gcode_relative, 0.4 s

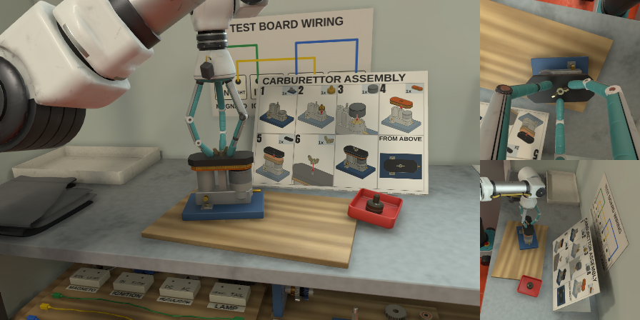R 422 -333 147, 0 0 -100, 40 92 0, 34, tips 0 -23 200, 21 12 199, -20 11 199. Base. Camera -323 -539 370, 93 21 -31, 20 -98 -6

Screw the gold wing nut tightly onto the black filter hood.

G91 G1 X-0.1 Y0.6 Z0.7 A0.1 B0.0 C15.8 S33.2
